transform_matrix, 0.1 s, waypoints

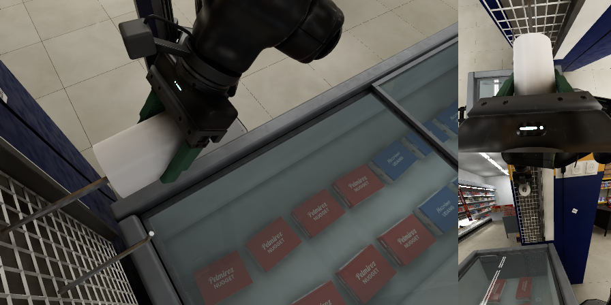R 146 -673 585, -43 -43 -80, -71 71 0, 72. Camera 267 -838 919, -7 48 -87, 98 21 4
matrix: -0.563 -0.708 -0.426 0.146 -0.566 0.706 -0.426 -0.673 0.602 0.001 -0.798 0.585; gripper: 0.072

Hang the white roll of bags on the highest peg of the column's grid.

matrix: -0.549 -0.706 -0.447 0.127 -0.552 0.708 -0.440 -0.692 0.628 0.005 -0.779 0.585; gripper: 0.069
